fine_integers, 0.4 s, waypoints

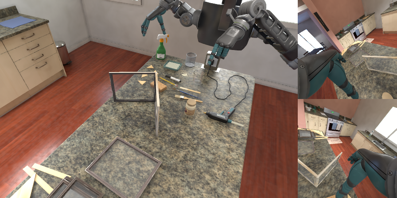R 427 -328 425, 11 8 -99, 60 -80 0, 96, tips 15 -12 123, 21 106 124, 4 101 125, -13 104 122. L 584 44 437, 6 -12 -99, -95 31 -10, 72, tips 15 12 123, 16 -105 124, 6 -44 75, -10 -41 66. Base. Camera 1338 99 834, -66 -33 -67, -45 89 0
42659,-32769,42453,-29341,-9685,-2070,9600,1495,-1198,12308,2071,10563,12423,395,10110,12537,-1251,10440,12195,58425,4381,43665,18185,-25243,2102,7194,1510,1231,12298,1554,-10546,12382,592,-4378,7465,-968,-4059,6594,0,0,0

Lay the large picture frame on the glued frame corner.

42652,-32778,42445,-29345,-9687,-2062,7095,1492,-1200,12307,1571,10563,12422,595,4382,7769,-1045,4041,7097,58422,4372,43663,18183,-25243,2105,7187,1500,1195,12310,1571,-10563,12422,593,-4378,7449,-965,-4062,6581,0,0,0
